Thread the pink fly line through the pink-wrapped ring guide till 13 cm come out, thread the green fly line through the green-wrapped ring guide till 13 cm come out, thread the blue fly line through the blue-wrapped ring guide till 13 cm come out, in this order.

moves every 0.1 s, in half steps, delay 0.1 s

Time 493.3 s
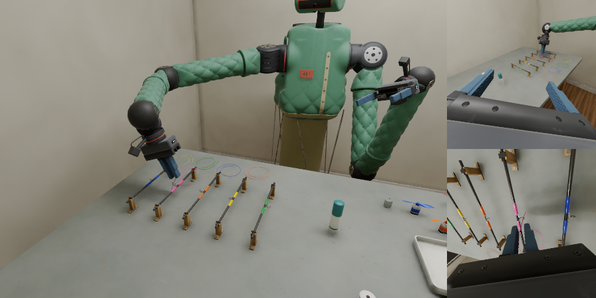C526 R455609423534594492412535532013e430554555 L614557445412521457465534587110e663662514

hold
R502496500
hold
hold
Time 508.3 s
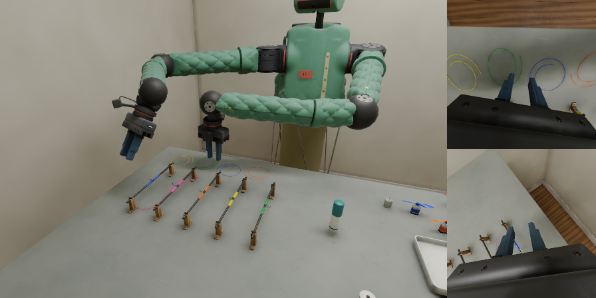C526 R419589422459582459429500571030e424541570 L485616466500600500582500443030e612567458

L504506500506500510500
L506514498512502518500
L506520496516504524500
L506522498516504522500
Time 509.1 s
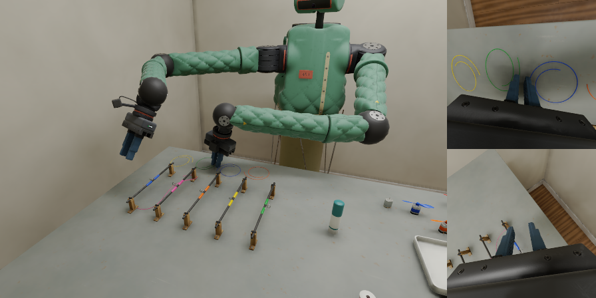C526 R419589422459582459429500571030e424541571 L486623465480597515578524442011e623581456

L502512502
L498514506e484504508
L492514510
L490512510494500490500
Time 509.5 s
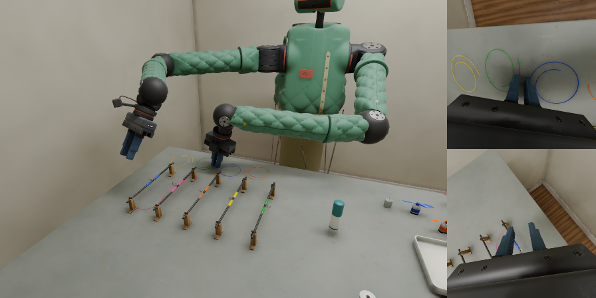C526 R419589422459582459429500571030e424541570 L486624465480597514578524442012e623581456

L492510510486500480500
L494508508482500476500
R500496502 L494506508482500476500
L498502506488500484500
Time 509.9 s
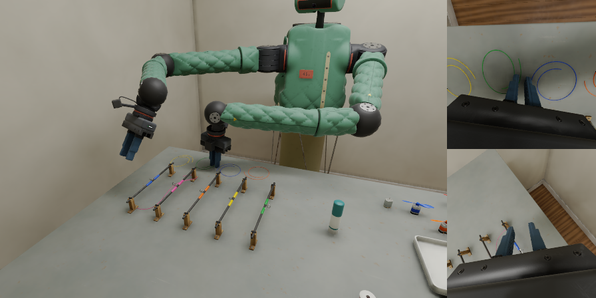C526 R419590422459582459429500571030e424541570 L485624466496600504580506440013e616575458

hold
hold
R506494502
L502502502
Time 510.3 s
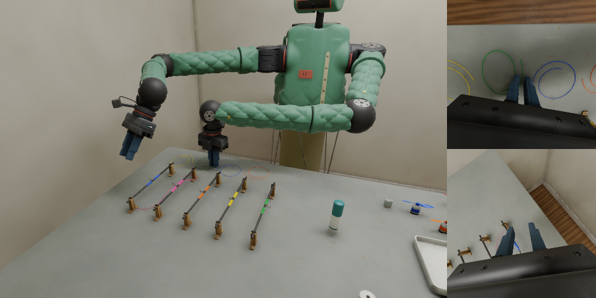C526 R419589422459582459429500571030e424541570 L485624466500600500580500440011e611572459

L502502502500500500497
hold
hold
hold
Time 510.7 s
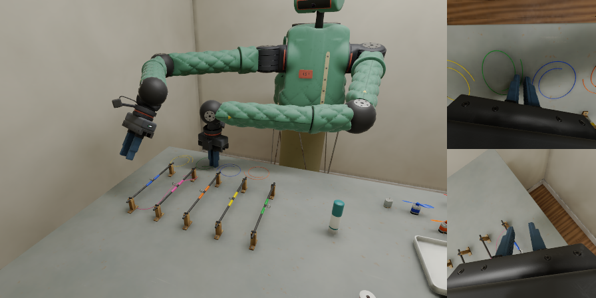C526 R419589422459582459429500571030e424541570 L485624466499600500580501440007e612572459

L504500502498500500497
hold
hold
L504492502500500498500
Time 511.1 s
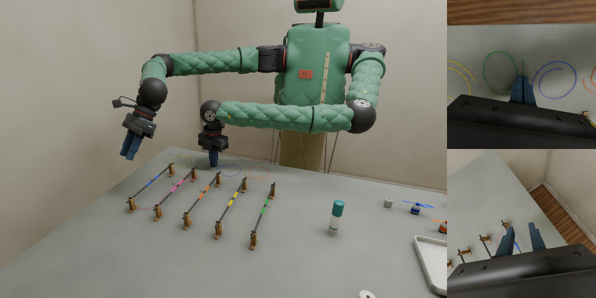C526 R419589422459582459429500571030e424541570 L485624466499600500580501440001e612572459

L504478502
L502452502
L502426502e484464500
L502430502e484464500
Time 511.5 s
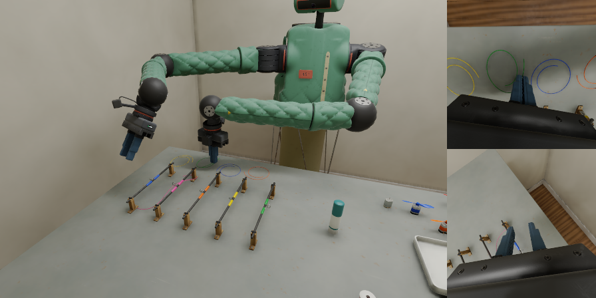C526 R419590422459582459429500571030e424541570 L485618466500600500580500440001e612570458

L502448502
L502474502
R502496500
hold
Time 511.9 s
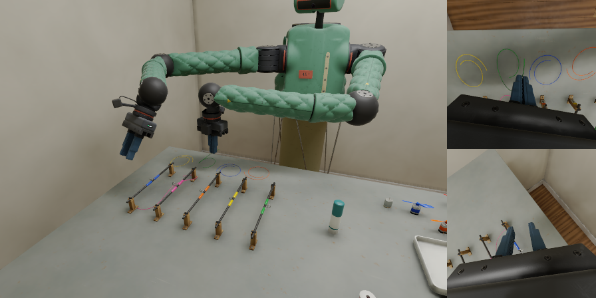C526 R419589422459582459429500571030e424541570 L485609466500600500580500440001e611564457

L502496502
hold
hold
hold
hold
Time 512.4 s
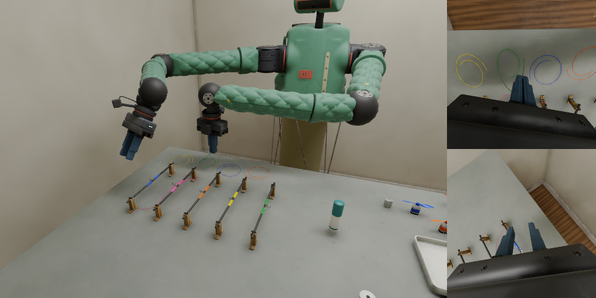C526 R419589422459582459429500571030e424541570 L485609466500600500580500440001e611564457

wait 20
L504490500500504500500
L506484498500508500500
L506472498498518500500
L508460496498526498500
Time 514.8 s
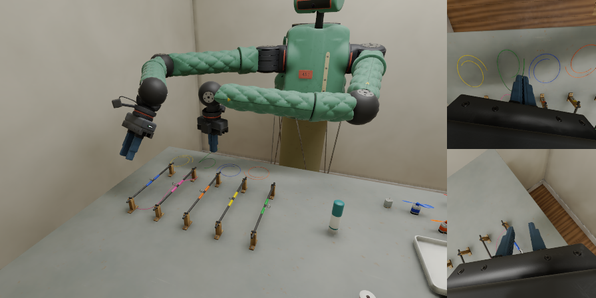C526 R419589422459582459429500571030e424541570 L485608466500600500578500437001e611563457

L510448494498532498500
L510442492496536498500
L510440492496540498500
L510440492496540498500e492458500
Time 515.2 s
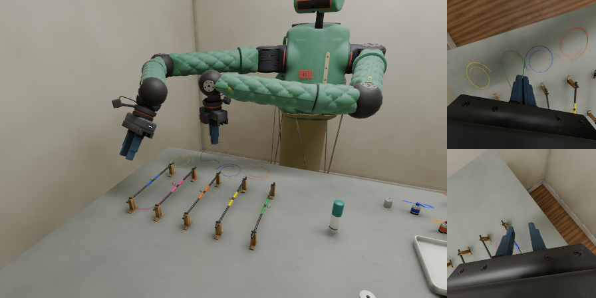C526 R419589422459582459429500571030e424541570 L486597464501600497560497420001e612557456

L512442494496540498500
L512440492496538498500
L512440492496538498500
L510442492496538500500
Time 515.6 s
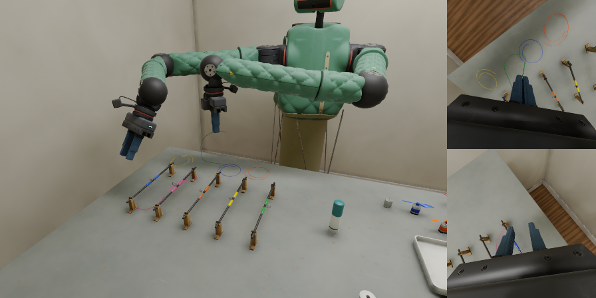C526 R419589422459582459429500571030e424540570 L488585462501600494534494406001e613548455

L510442494496540500500
L512442492496538500500
L514446490496538500500
L518452484496540500500e506472498
